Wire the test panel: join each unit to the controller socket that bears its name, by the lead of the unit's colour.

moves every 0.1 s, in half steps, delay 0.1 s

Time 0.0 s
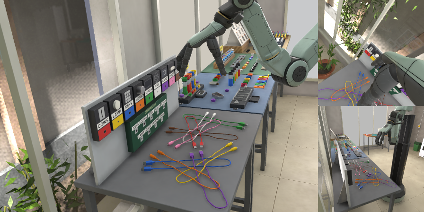C521 R530566494500600500402500519115t519487648i527625649m505626650r484626645e610576511

hold
B500500502
B500500508
B500500516
B500500524
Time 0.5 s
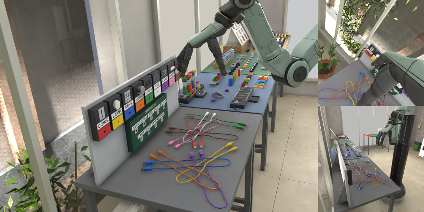C521 R531566492500600500401500517115t519487648i527625649m505626650r484626645e610576510

R502500496 B500500531
B500500537
B500500543
B500500549
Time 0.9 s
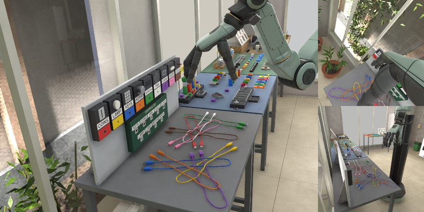C521 R537566471500600500400500505115t519487648i527625649m505626650r484626645e614576498

B500500555
R500500498 B500500558
B500500561
B500500564
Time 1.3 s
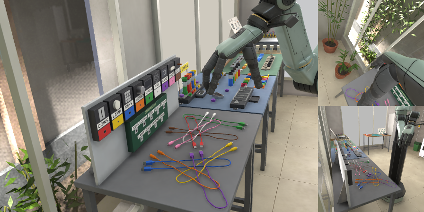C521 R549566446500600500401500490115t519487648i527625649m505626650r484626645e619576487

R502498500 B500500566
B500500566
B500500565
R500500500 B500500564
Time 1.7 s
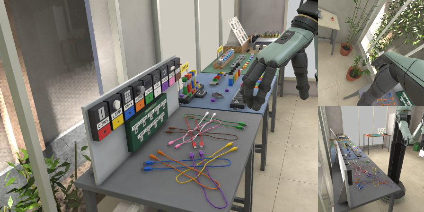C521 R570565416500600500405500470115t519487648i527625649m505626650r484626645e631576470

B500500562
B500500558
B500500554
B500500550
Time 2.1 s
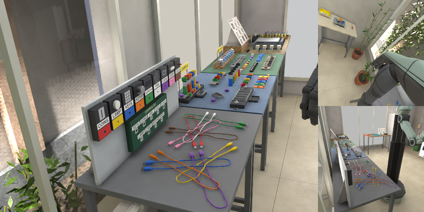C521 R594566393500600500412500452115t519487648i527625649m505626650r484626645e644576457

R499500502 B500500545
B500500539
B500500532
R499500501 B500500525
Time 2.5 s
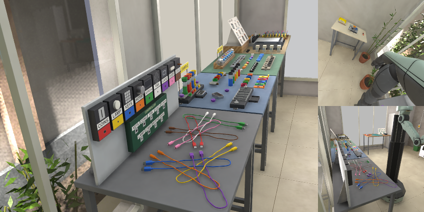C521 R616566378500600500420500440115t519487648i527625649m505626650r484626645e658576449

R497500503 B500500518
B500500510
R497500503 B501500502
B507500495
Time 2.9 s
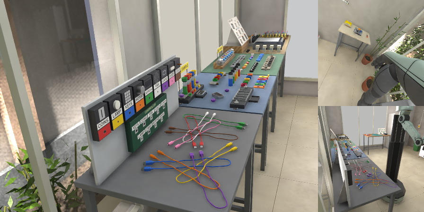C521 R621566376500600500422500437115t519487648i527625649m505626650r484626645e661576447

B517500488
B527500481
B535499476
R490504496 B543499470
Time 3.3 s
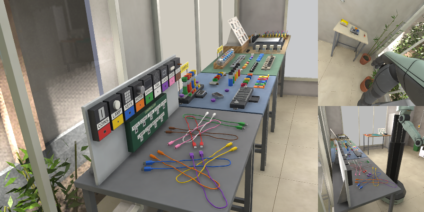C521 R605565374499600500419499442115t519487648i527625649m505626650r484626645e647577443

B549499467
B554498465
B557498462
B559498461
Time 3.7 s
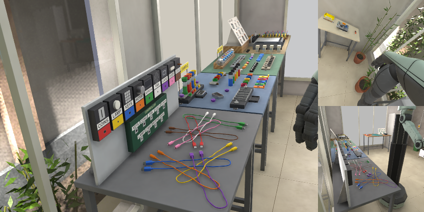C521 R568565372500600500413500451115t519487648i527625649m505626650r484626645e618576436

B559498461
B557498462
B553498465
B548498468
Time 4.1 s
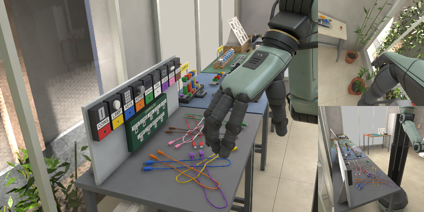C521 R533566374500600500408500460115t519487648i527625649m505626650r484626645e594576433

B541499473
B534499479
B525499484
R507498499 B515499490
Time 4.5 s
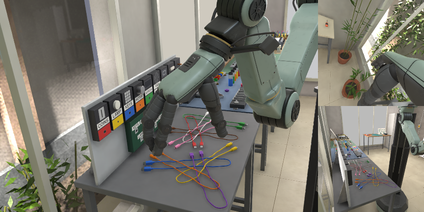C521 R506566378500600500405500468115t519487648i527625649m505626650r484626645e570576432

B506500497
hold
hold
hold
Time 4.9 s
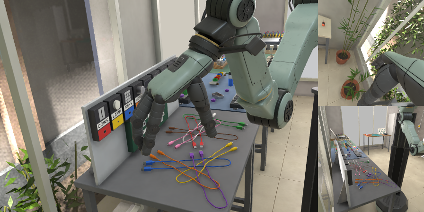C521 R504565378500600500405500469115t519487648i527625649m505626650r484626645e566576431

hold
hold
hold
R502498501
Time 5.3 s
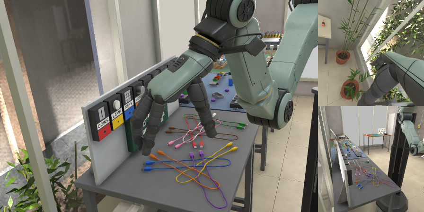C521 R503566378500600500405500469115t519487648i527625649m505626650r484626645e566576432

hold
hold
E498500
E484500
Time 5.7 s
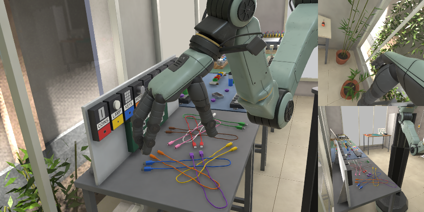C521 R503566378500600500405500469115t519487648i527625649m505626650r484626645e566576432

E458500
E425500
E394500
E371499
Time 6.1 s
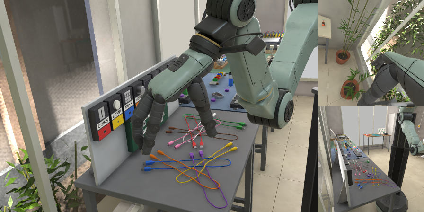C521 R504566378500600500405500469115t519487648i527625649m505626650r484626645e566576432

E360499
E361499
E374500
E398500
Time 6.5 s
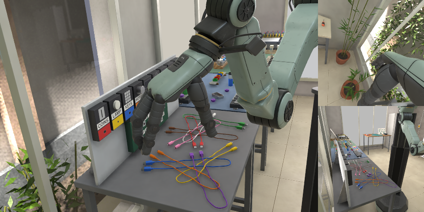C521 R504566378500600500405500469115t519487648i527625649m505626650r484626645e566576432

E431500
hold
hold
hold
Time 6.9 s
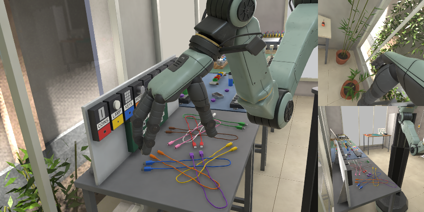C521 R504566378500600500405500469115t519487648i527625649m505626650r484626645e566576432

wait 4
Rm500499500
Ri498500500m500482500r500490501
Ri495500500m500452485r500456495
Ri493500499m502437458r502428464
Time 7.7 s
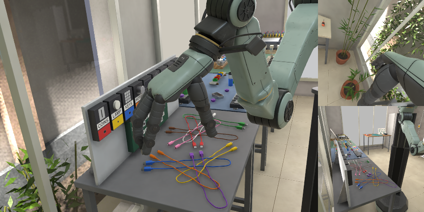C521 R504566378500600500405500469112t519487648i526625649m505612650r484618646e566576432

Rm503452445r503441441
Rm502479460r503473449
Rm501495482r501495475
Rm500499495r500499492
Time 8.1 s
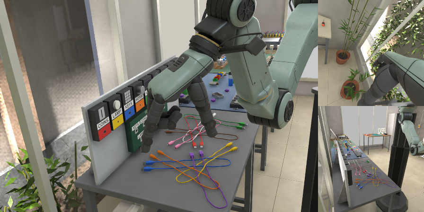C521 R504566378500600500405500469083t520487647i520625648m508553593r487548587e566576432

Rr500501494
Ri500498501m500500499r500501496
R495506507499504498500t500503501i500490502
R488514517497512497500t500507501i500486501
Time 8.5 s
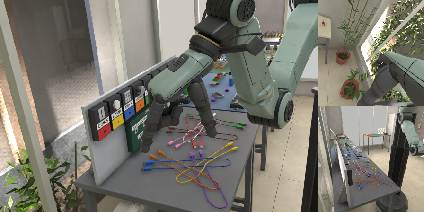C521 R504566378500600500405500469083t520487647i520625648m508553590r487549580e566576432

R477530535496522495500t500510501i500487500
R464546553495534494500t500510500i500490500
R457556567494542492500t500510500i500490499
R456560572494546492500t500510500i500490493
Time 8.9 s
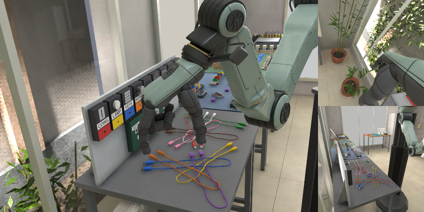C521 R498574387504600496401503489061t520499649i520606650m508553590r487549580e564581439

R459560576492548494500t500510500i501490488
R461560579493548495500t500510495i502491484
R465560580493548495500t501511488i502491488
R468558581495548497500t501509485i501491494
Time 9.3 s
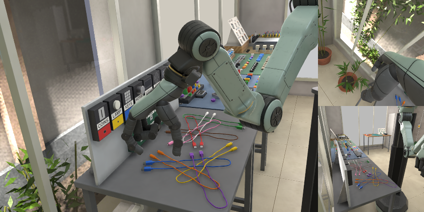C521 R489586402506599489403509521042t520511648i521592637m508553590r487549580e564586446

R471558584496546498500t501509485i501491498
R475558586496546498500t501509491i501495499
R480556586497546500500t501510496i501495500
R483554586497546500500t500508499
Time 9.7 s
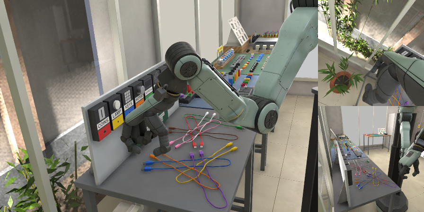C521 R483599420503598482417513554024t522524630i523582630m508553590r487549580e565592456

R487554588497546503500t500506500
R491554590498546504500t501502500
R496554589500546503500t501501500
R500552591500546503500t500500499i500497499
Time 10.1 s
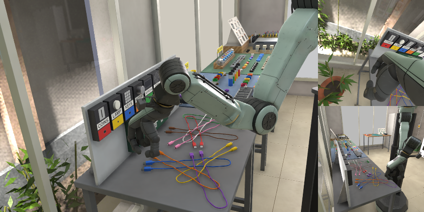C521 R479611440495598479441514579014t522533629i524579631m508553590r487549580e568597464

R504550590501544504500t500507497i501491496m500500497r500500497
R508550592501544504500t500501500i500499500m500499500r500500499
R511548592502544506500i499504501m500500501r500500501
R515548591502544506500
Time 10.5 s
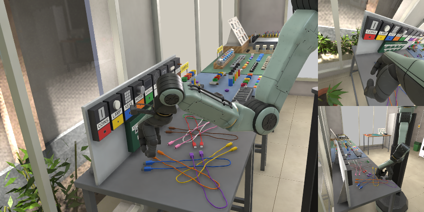C521 R480622461486597482471514595007t523537627i524573629m508552588r487549578e572601472

R522546590504544507500
R527546589504544507500
R530544590505544506500
R534542589506542508500
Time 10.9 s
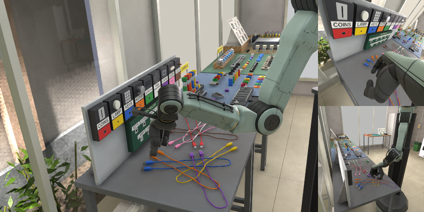C521 R484634484474596491508511599012t523534629i523579630m508552590r487549580e580606481

R538542588508542509500
R543540587508542509500
R547538583509542508500
R552538582509542508500
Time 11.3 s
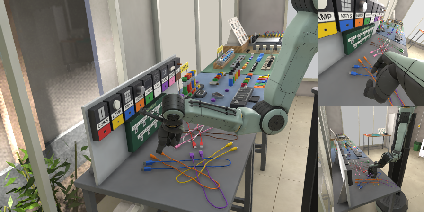C521 R492642502467594503535509593012t523534629i523579630m508553590r487549580e585608485

R554536578509540508500
R554532572512538508500
R547526557511530507500
R530518537507520505500
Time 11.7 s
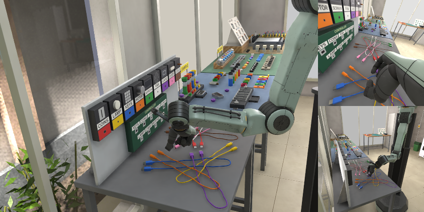C521 R505651522465591522564506577012t523534629i523579630m508553590r487549580e594611489

R517508520504512502500
R505502506
hold
hold
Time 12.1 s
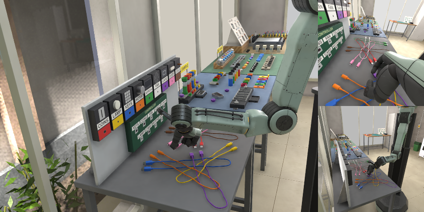C521 R508653526465590527569505572012t523534629i523579630m508553590r487549580e595611490

R501500502
R501500514t500502500i500499500
R501500533500498500500t500508497i501493497m500500497r500500498
R501502558500494500500t500501500i500499500m500500499r500500499
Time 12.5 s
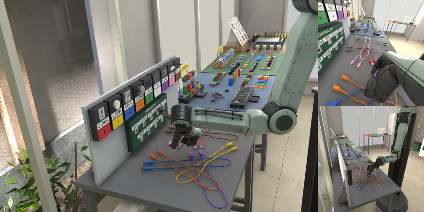C521 R508653529465590527569505573008t523537628i524577629m508553589r487549579e595611491

R504502580501492502500t500507498i501494498m500500498r500500498
R506504596501492502500t500497502i500502502m500500502r500500501
R506506601503492500500t500497501
R504510603503492500500
